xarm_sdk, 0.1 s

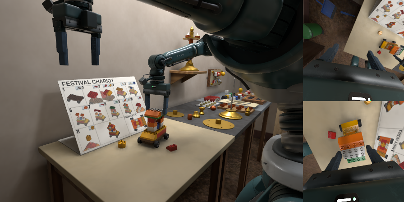R 454 -29 139, -2 0 -100, 98 19 -2, 75. L 423 332 345, 1 0 -100, 19 -98 0, 88. Base. Camera -24 586 346, 62 -76 -21, -77 -64 3
right.set_servo_cartesian([453.5, -29.0, 139.3, -179.1, -0.4, 100.7])
right.set_gripper_position(582)
left.set_servo_cartesian([423.3, 332.1, 344.8, 180.0, -0.5, 11.1])
left.set_gripper_position(683)
base.move(0.0, 0.0, 0.0)

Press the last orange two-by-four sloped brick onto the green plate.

right.set_servo_cartesian([455.0, -30.3, 154.3, -179.2, -0.4, 100.6])
left.set_servo_cartesian([423.1, 332.1, 344.2, 179.9, -0.6, 11.1])
base.move(0.1, 0.0, 0.0)
